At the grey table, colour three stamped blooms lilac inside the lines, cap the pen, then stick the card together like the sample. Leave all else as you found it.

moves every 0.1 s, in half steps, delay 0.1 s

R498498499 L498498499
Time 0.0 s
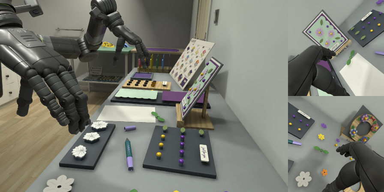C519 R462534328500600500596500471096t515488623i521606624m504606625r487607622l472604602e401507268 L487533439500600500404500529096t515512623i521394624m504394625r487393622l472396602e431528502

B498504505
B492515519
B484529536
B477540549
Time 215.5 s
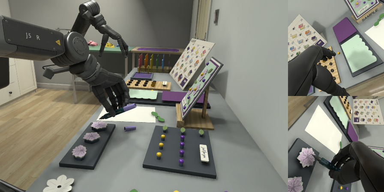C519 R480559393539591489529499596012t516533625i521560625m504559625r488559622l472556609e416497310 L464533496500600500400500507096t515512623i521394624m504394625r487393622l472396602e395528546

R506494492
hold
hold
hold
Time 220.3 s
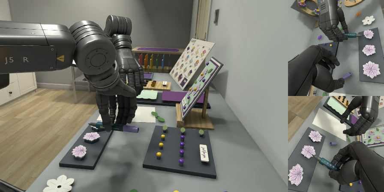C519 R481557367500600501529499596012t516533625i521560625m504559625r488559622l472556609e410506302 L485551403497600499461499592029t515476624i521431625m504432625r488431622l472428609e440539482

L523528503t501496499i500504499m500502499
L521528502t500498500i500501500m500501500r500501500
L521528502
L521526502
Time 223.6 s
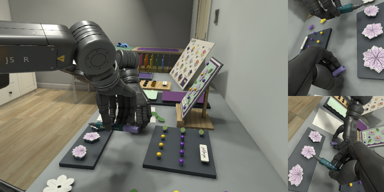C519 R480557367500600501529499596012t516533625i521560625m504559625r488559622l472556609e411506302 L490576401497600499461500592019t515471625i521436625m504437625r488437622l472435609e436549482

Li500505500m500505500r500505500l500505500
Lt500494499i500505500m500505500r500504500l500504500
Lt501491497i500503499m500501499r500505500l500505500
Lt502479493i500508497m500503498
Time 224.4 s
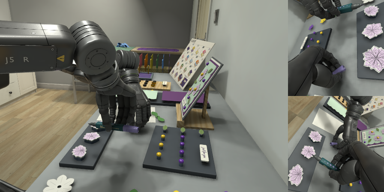C519 R480557367500600501529499596012t516533625i521560625m504559625r488559622l472556609e411506302 L490577401498600499461500592008t515463624i521440625m504441625r488445622l472443609e436550482

hold
Lt502476490i499516494
hold
Lt502477491m501508497
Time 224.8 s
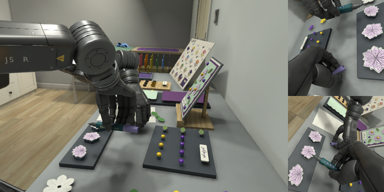C519 R480557367500600501529499596012t516533625i521560625m504559625r488559622l472556609e410506302 L490577401497600499461500592008t515464624i520440625m503441625r488446622l472443609e436550482

hold
Lt502479492i500515495
Li500514495
Lt502480492
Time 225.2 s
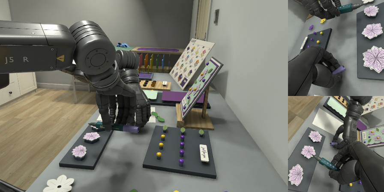C519 R480557367500600501529499596012t516533625i521560625m504559625r488559622l472556609e410506302 L490577401498600499461500592008t515464624i520440625m504441625r488446622l472443609e436550482

Rt499504499 Lt501481493i500513495m501507497
R499496502500502500500 L498498504t501482493
R499498502503504499500 L498494504
R502498501506508497500 L499486502
R504500500509514496500 L497472501
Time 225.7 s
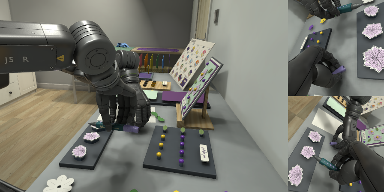C519 R481557367500600502531498595012t515532625i521560625m504559625r488559622l472556609e410506301 L490576402497600499461500592009t515464624i521441625m504441625r488446622l472443609e436549482

R509500500512522495500 L499460502501496498500
R511502501515526492500 L503456504501490498500t502480492
R512502502518530491500 L507456508500480500500
R513504500519532490500 L511460510500470500500
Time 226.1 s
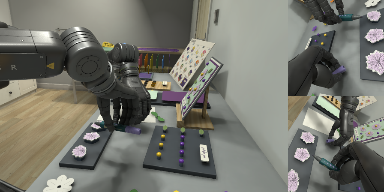C519 R483558367506599511545488589012t515532625i521560625m504559625r488559622l472556609e406508298 L491569402498600499457500590008t515464624i521441625m504441625r488446622l472443609e437546482

R513502500517534489500e476502481 L515470515500462500500
R513502500515534488500e479494484 L520478517501454498500
R512502502516534486500e481488488 L522486518501448498500
R512504502515532485500 L522488518501446498500
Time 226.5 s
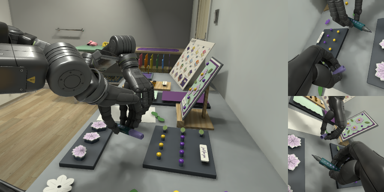C519 R487558367517596520563474573012t515532625i521559625m504559625r488559622l472556609e401508294 L495564404499600499433500574008t515464624i521441625m504441625r488446622l472443609e438544483

R511502501512530486500 L519490515501452498500
R510502503511524488500e496480500 L516492513501460498500
R506500505510520489500e498498499 L512494511501466498500
R503502506509520491500e497524494 L512494511500468500500
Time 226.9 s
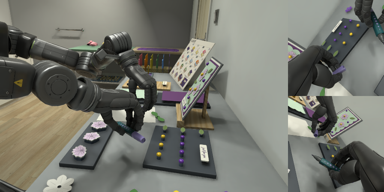C519 R490559367530592524572461558012t515532625i521559625m504559625r488559622l472556609e400504294 L499562407500600499413500549008t515464624i521441625m504441625r488446622l472443609e439543481

R505502507508522488500 L514492512500464500500
R509504505508526484500 L518492514503458499500
R513504500509532482500 L518494514503460499500
R516500499508534480500 L514494512501464498500
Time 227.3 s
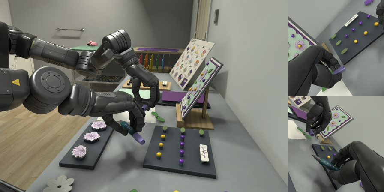C519 R492561368544587523577451540012t515532625i521559625m504559625r488559622l472556609e398520291 L503561410500600500402500521008t515464624i521441625m504441625r488446622l472443609e439541478

R515500501508534480500 L508494511500474500500
R515502506507534479500 L504494509500484500500
R514504507505534478500 L502496505500492500500
R514504507505532478500
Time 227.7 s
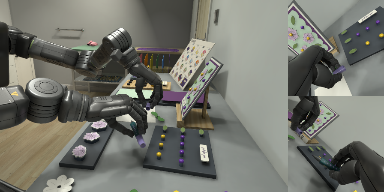C519 R496561368558580516577440521012t515532625i521559625m504559625r488559622l472556609e399535294 L505561411500600500400500508008t515464624i521441625m504441625r488446622l472443609e440540476

R512502506503532477500
R512502506502532479500
R511502506500528482500
R509502505501524485500 L499498502
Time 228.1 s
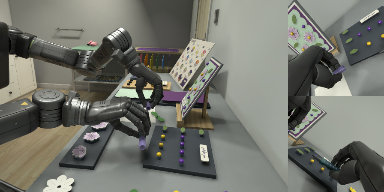C519 R499562368572570504570428502012t515532625i521559625m504559625r488559622l472556609e403545301 L505561411500600500400500507008t515464624i521441625m504441625r488446622l472443609e440540475

R506502505499516488500
R504500505499510493500
R502498510500506496500
R501496521t501504499
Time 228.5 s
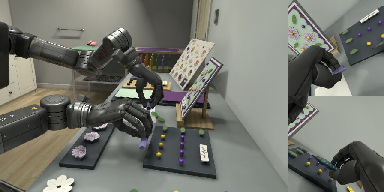C519 R501562368576565496564424495012t515532625i521559625m504559625r488559622l472556609e405550305 L505561411500600500400500507008t515464624i521441625m504441625r488446622l472443609e440540475

R501496537 Lt502481493i500514495m500508496
R502496553e532506534
R502498562e534506543 Le503494504
R503498564
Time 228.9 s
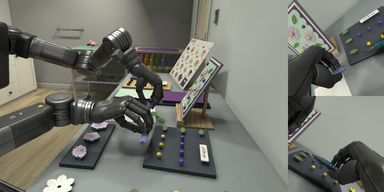C519 R502562376577564496564423494012t516532625i521559625m504559625r488559622l472556609e410551312 L505561411500600500400500507008t515464624i522441625m504441625r488446622l472443609e440540476

R501496550
R500498536
R500498518
R498498508
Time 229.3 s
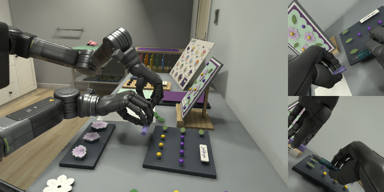C519 R502562386577564495564423495012t516532625i521559625m504559625r488559622l473556609e414553318 L505561411500600500400500507009t515465624i522441625m504441625r488446622l472443609e440539476

hold
hold
Lt502482493i498512495m500507497
hold
R497496505500496500500
